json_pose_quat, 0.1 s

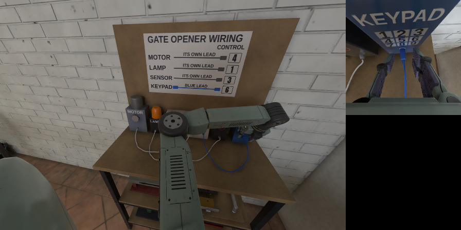R 858 19 80, 51 19 -84, 35 -94 0, 42. Base. Head 36 29. Camera 230 53 489, 71 51 -49, 58 -81 0
{"arm": {"position": [0.858, 0.019, 0.080], "rotation": [0.050, -0.944, -0.169, -0.280], "gripper": 0.042}, "base": [0.000, 0.000, 0.000], "head": [0.624, 0.515]}

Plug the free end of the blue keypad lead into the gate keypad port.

{"arm": {"gripper": 0.045}, "head": [0.621, 0.515]}
